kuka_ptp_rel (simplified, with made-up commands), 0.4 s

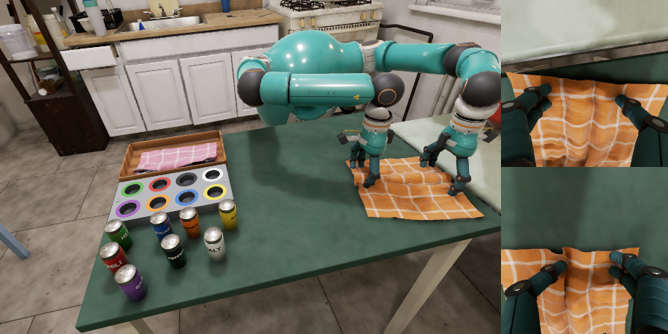R joints 134 46 -80 79 101 -93 -106, 593 -50 17, -1 0 -100, -98 21 0, 61, tips 0 -35 145, 12 44 147, -12 42 147. L joints 132 50 -81 65 -81 94 33, 656 130 16, 0 0 -100, 98 -20 0, 92, tips 0 54 145, 12 -55 146, -12 -55 146. Torso joints 223. Base. Camera 1061 -429 480, -78 13 -61, 21 98 -6

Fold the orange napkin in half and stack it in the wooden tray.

R: PTP_REL {A1 -0.02, A2 0.49, A3 0.21, A4 1.57, A5 0.07, A6 0.01, A7 1.10}
R: GRIP(19.0)
R: SET_thumb({thumb_x 0.0, thumb_y -2.9, thumb_z 1.4})
R: SET_index({index_x 0.0, index_y -3.3, index_z -0.6})
R: SET_middle({middle_x 0.0, middle_y -3.7, middle_z -0.3})
L: PTP_REL {A1 -0.07, A2 0.94, A3 0.14, A4 2.18, A5 0.13, A6 -0.07, A7 1.25}
L: GRIP(31.3)
L: SET_thumb({thumb_x 0.0, thumb_y -30.0, thumb_z -4.6})
L: SET_index({index_x 0.0, index_y 22.6, index_z -1.2})
L: SET_middle({middle_x 0.0, middle_y 22.4, middle_z -0.7})
